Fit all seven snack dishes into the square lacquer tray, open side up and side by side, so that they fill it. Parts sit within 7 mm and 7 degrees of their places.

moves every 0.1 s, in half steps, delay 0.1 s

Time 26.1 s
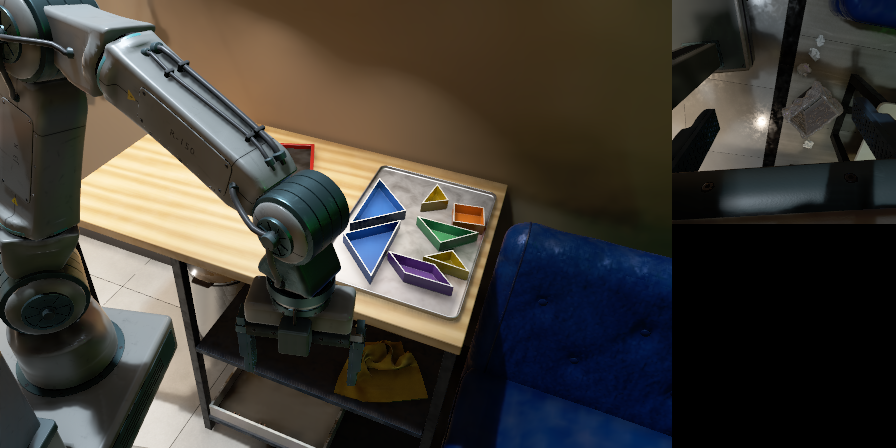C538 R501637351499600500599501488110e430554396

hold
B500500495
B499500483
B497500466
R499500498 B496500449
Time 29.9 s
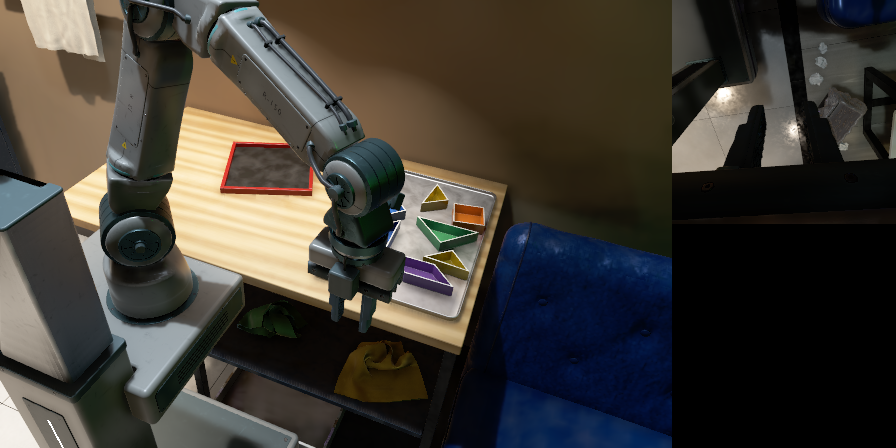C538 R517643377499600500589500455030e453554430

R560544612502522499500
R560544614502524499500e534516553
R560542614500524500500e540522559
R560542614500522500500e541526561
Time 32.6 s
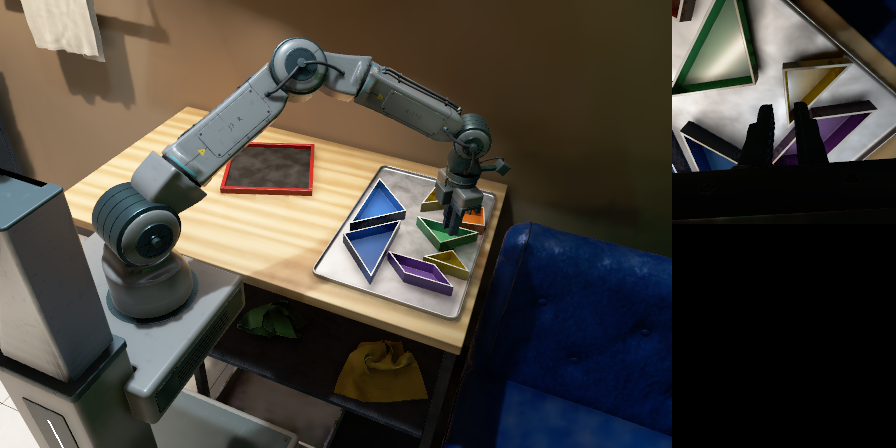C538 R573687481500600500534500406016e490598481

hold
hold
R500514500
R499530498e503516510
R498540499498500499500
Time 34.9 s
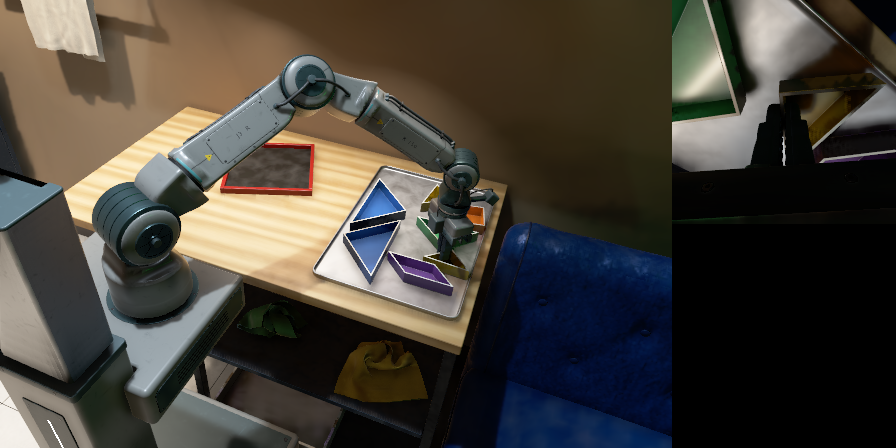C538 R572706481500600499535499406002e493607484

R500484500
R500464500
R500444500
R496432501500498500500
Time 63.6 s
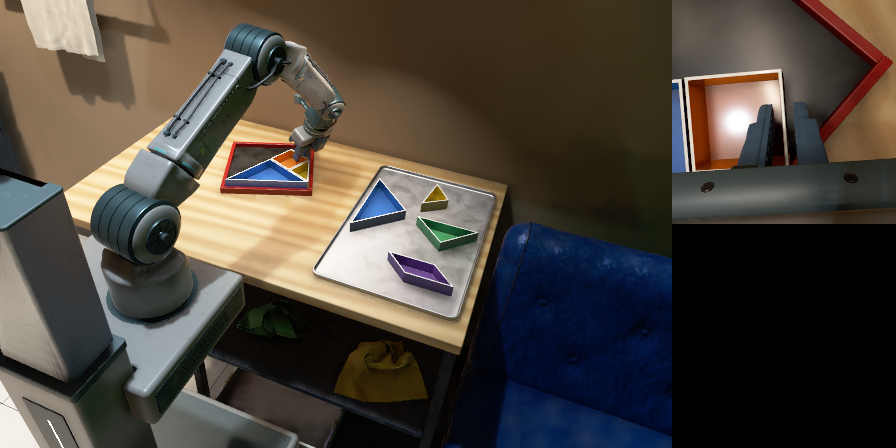C538 R483705578467589530569502572015e470599499

R500466500
R500448500
R503438497
R506442492498504499500e480468487
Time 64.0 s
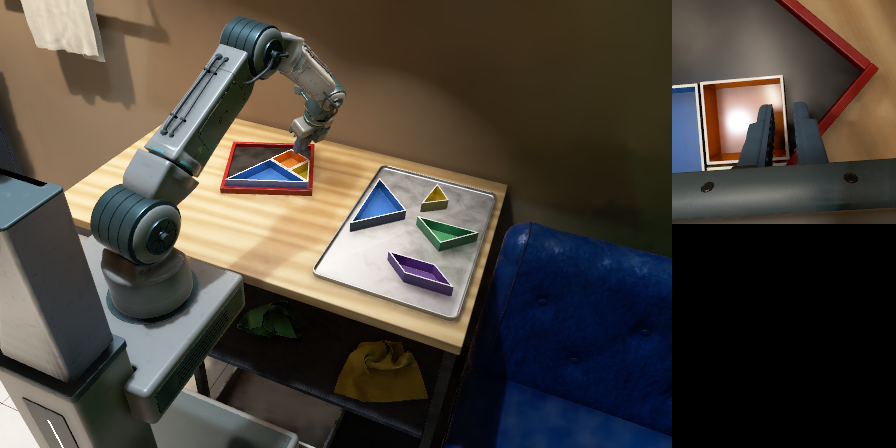C538 R483697578467589530569502572015e468595497

R516458485495512497500
R524476476494518495500
R537492464494526493500
R545498456491532492500
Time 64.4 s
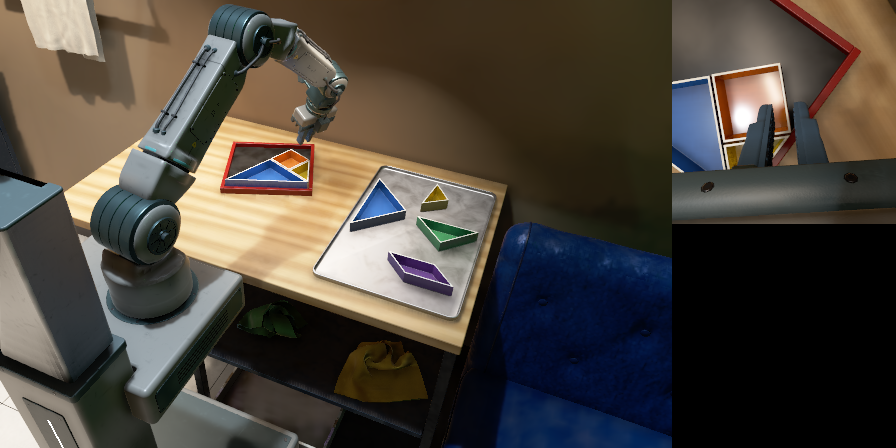C538 R488689575472591530576502565015e465589494

R548500451490534493500
R550502450488534493500
R550502450488534493500
R549502448486536494500
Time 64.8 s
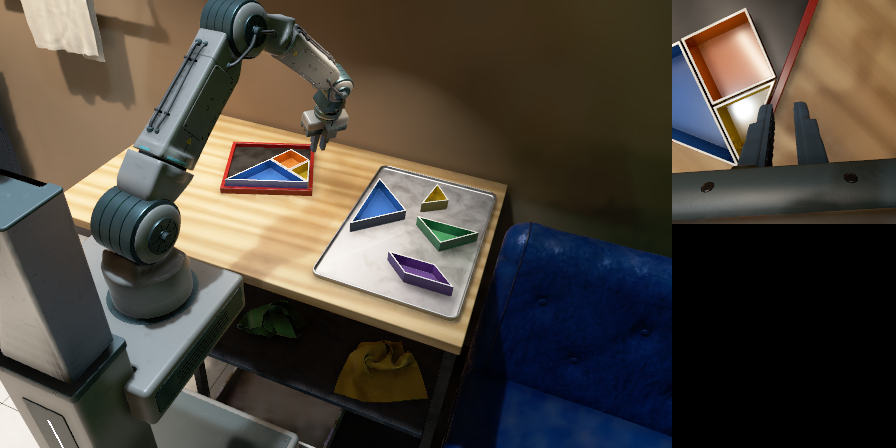C538 R498690564485595528590502543015e462584491

R549502448486536494500
R549502448486536496500
R548502449486534496500e487498506
R549502446485534498500e488502510
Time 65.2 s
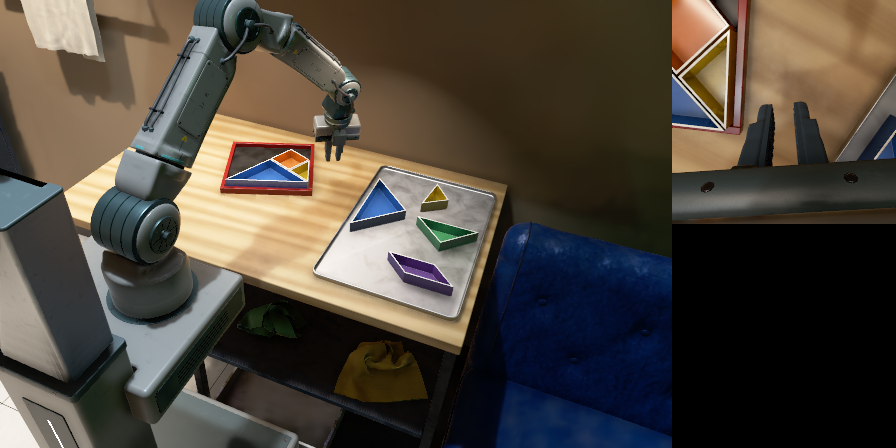C538 R509690553495598521598501518015e460581490

R547502447485536498500e494506508
R547502447485536498500e500508506
R547502447485534500500e504510507
R546506449486534502500e510516512
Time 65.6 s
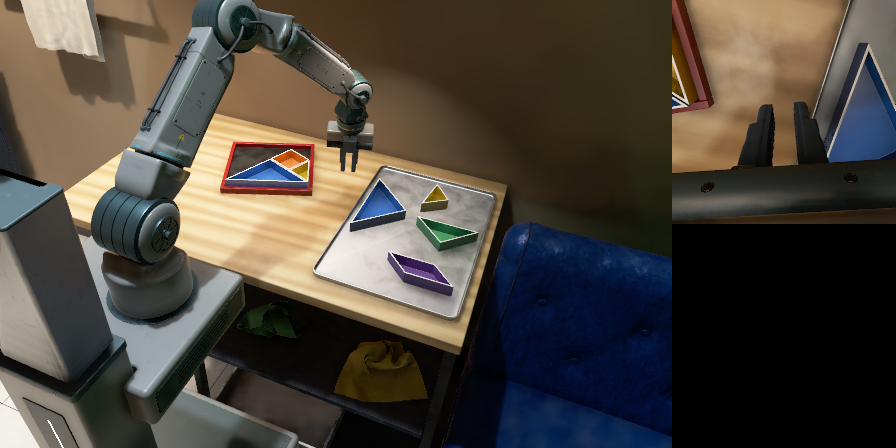C538 R519690542501599511600500492015e459582491

R544516450486534502500
R540522453488530501500
R531522464490524501500
R522522475494518502500
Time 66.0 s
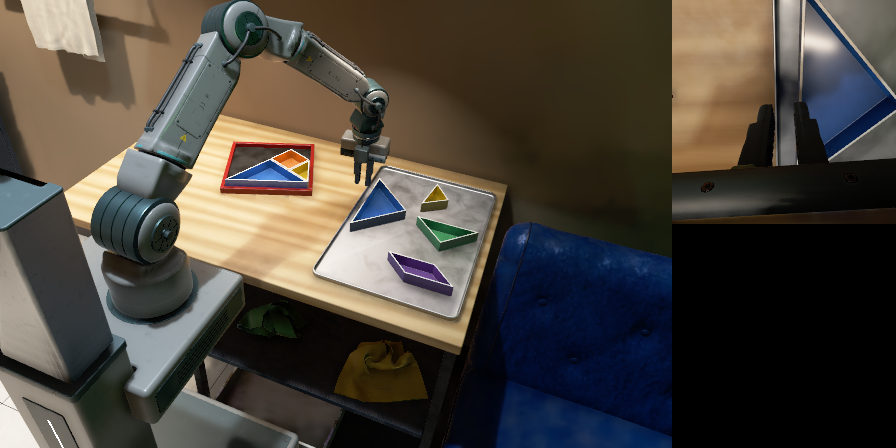C538 R528693531501600502595500469015e462586494

R511516486
R505508494498504501500
hold
R500500500
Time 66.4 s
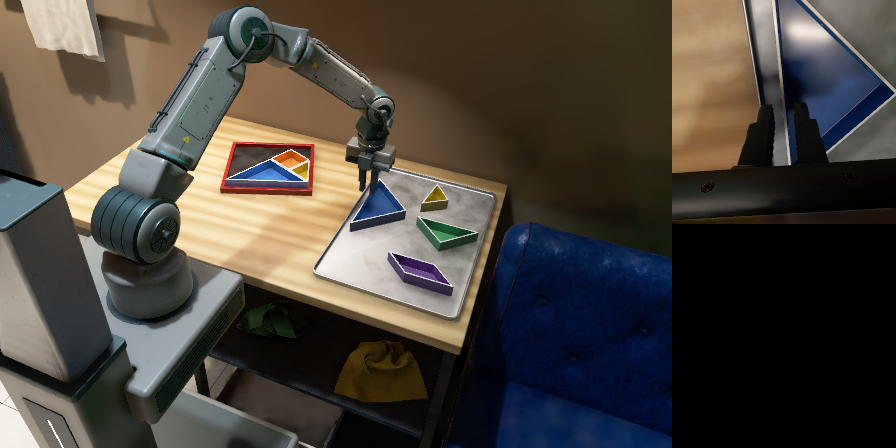C538 R530696529500600499593500462015e464589495

hold
hold
R500512500
R498524499500498500500
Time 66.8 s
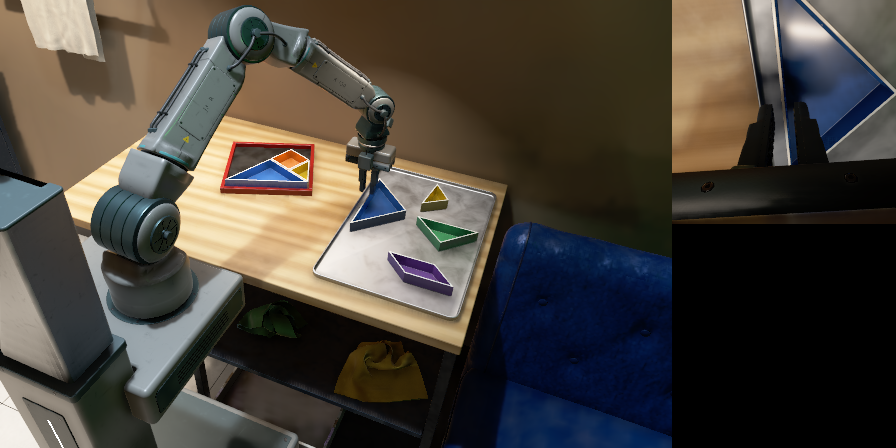C538 R530696529500600499593500463015e464589495

R499530498
R500530500
R500528500
R500524500
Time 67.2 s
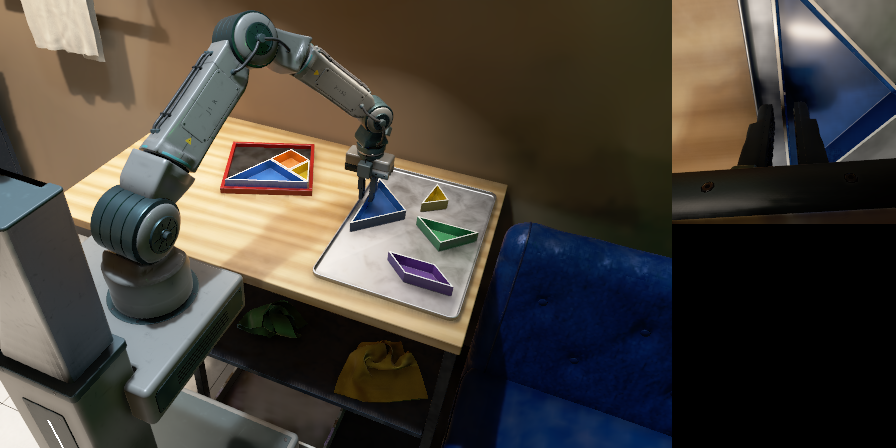C538 R530703529500600499593500463015e466592496

R500518500
R500512500
R500506500
hold
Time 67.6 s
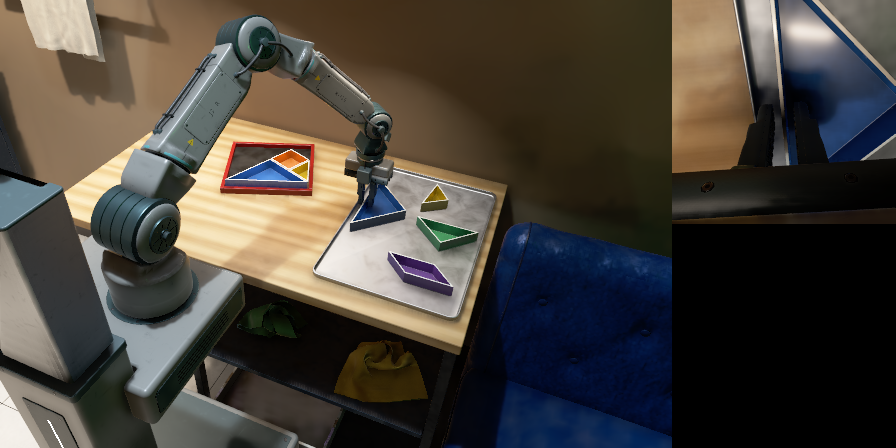C538 R530706529500600499593500463015e467594497

hold
R500498500500500500484
hold
hold
R500500500
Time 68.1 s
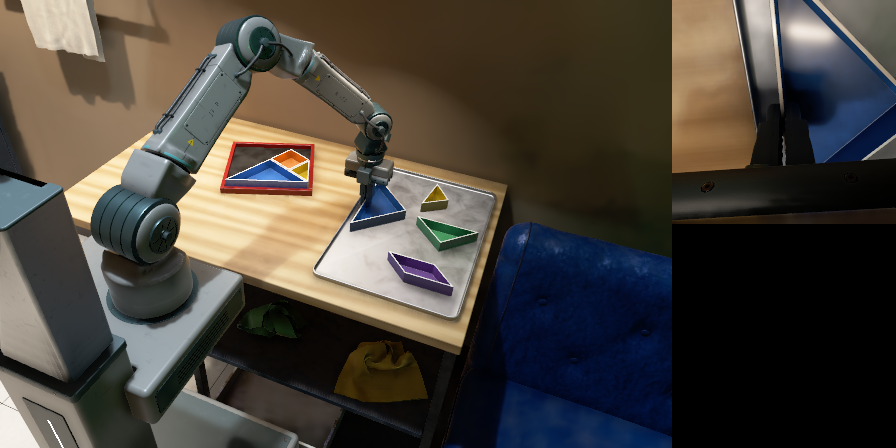C538 R530706528500600499593499463003e467594497

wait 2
R500494500
R500484500
R500462500
R499442498
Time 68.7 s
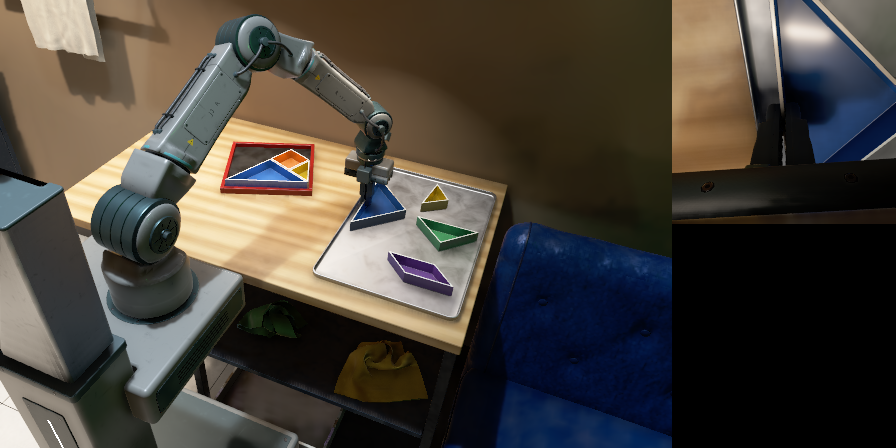C538 R530705529500600499593500463003e466593497

R496432501
R487434504500498500500e473468487
R467452516500496500500e463472494
R441474527500492500500e454476501
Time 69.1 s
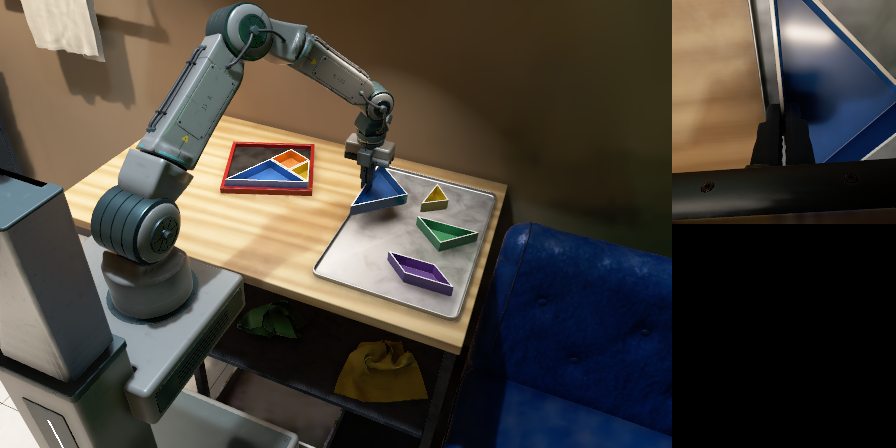C538 R529692529500600499593500464003e462587494

R412490540500490500500
R391496548499486498500
R380498554499484498500
R377498557500484500500
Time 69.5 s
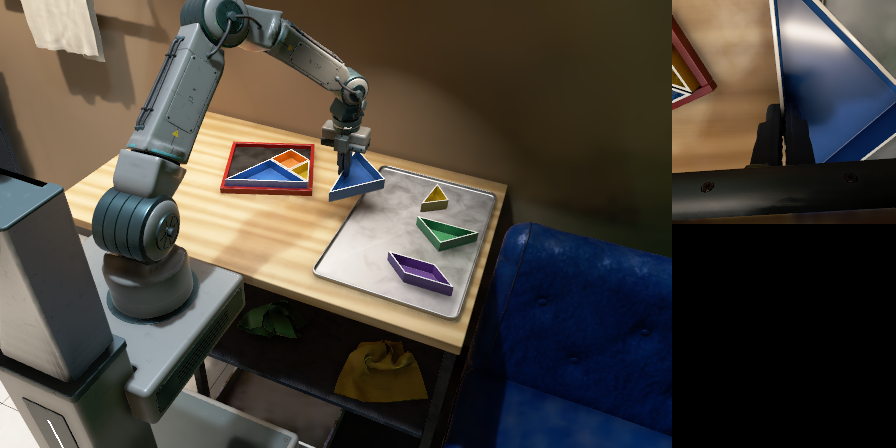C538 R512689537500600499596499471003e451581494

R377500557500484500500
R374498555500484500500e429496508
R375498557500486500500
R375500557500486500500
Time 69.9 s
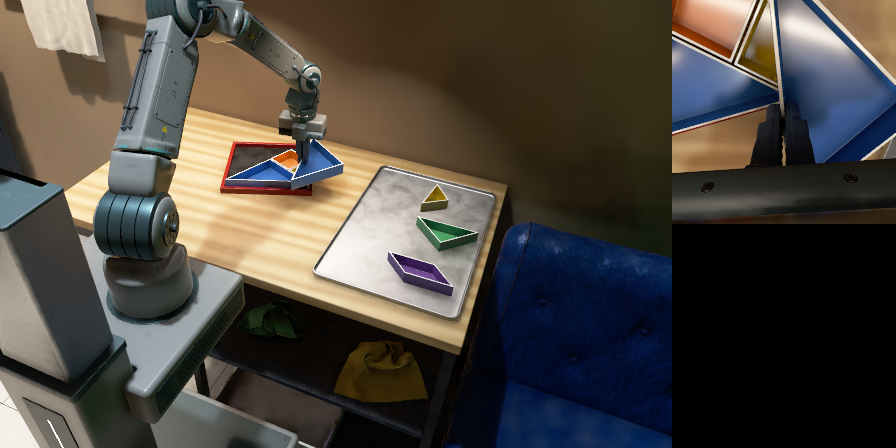C538 R485689549501600499598499482003e436579495

R377502557500484500500
R376504555500484500500
R380512554500484500500
R390520551500486500500e445526520
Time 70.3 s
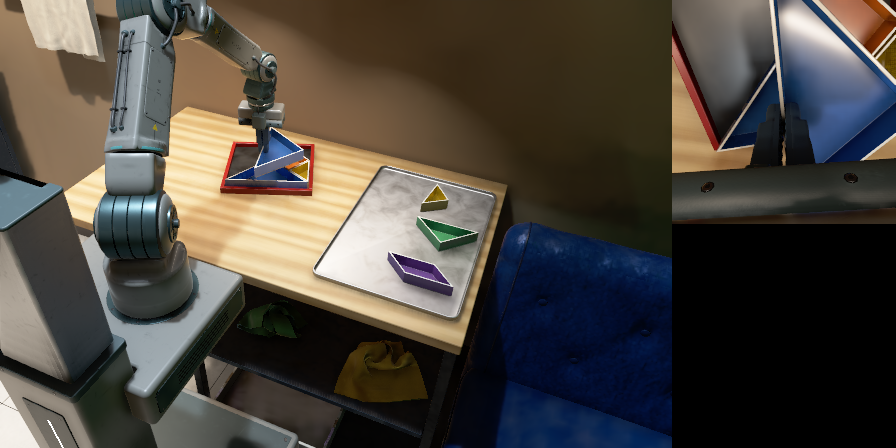C538 R459689561501600499600499493003e424580497

R414526540500490500500e454528522
R437524529500492500500
R467516514
R485508506
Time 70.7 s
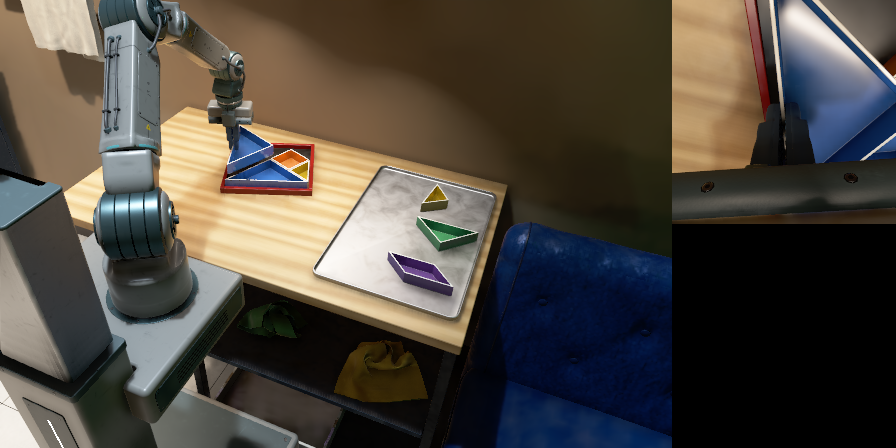C538 R439694570501600499600499502003e414586501

hold
hold
hold
hold
R501502498
